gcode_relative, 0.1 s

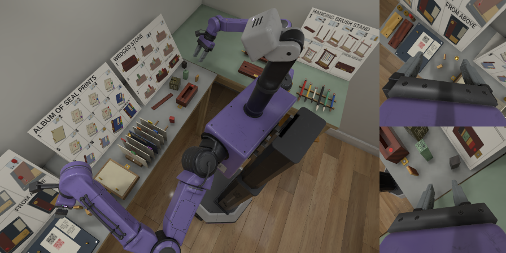R 557 -307 78, 9 49 -87, 98 -19 0, 44. L 323 640 198, 29 44 -85, 69 -71 -14, 94. Base. Camera -43 462 949, 31 -39 -87, -72 -69 5

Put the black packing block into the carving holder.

G4 P0
